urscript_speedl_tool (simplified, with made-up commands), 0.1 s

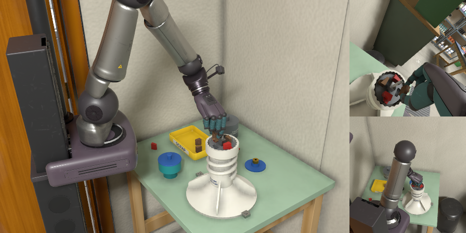R 103 672 1093, 0 100 0, 54 0 -84, 9, tips 15 29 124, 15 62 125, 7 44 65, -10 41 58, -22 41 52. Base. Camera 1577, -2 48 87, 100 4 0

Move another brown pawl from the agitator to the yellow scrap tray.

speedl(in_tool([0.023, -0.193, 0.026, 0.00, 0.00, 0.00]), a=5)
rq_move(255)
set_thumb([0.000, 0.000, 0.000])
set_index([0.000, 0.000, 0.000])
set_middle([-0.009, 0.011, -0.014])
set_ring([0.000, 0.000, 0.000])
set_little([0.000, 0.000, 0.000])
set_base([0.000, 0.000, 0.00])
